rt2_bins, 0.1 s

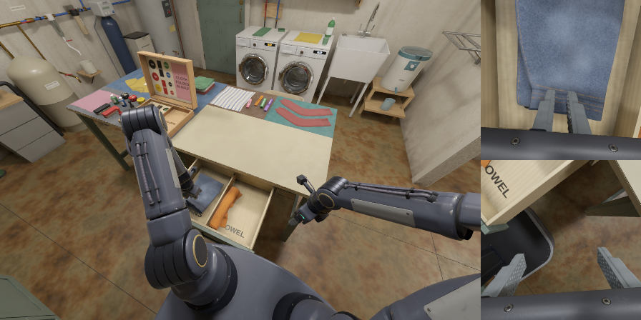R 368 -71 943, 9 14 -99, 86 -50 1, 90. L 341 434 745, 11 1 -99, 0 -100 -1, 14. Base. Head 24 50. Camera 43 32 1564, 59 26 -77, 41 -91 0

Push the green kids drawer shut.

0 128 128 128 128 128 128 46 124 127 134 128 126 128 222 128 128 128 128 128
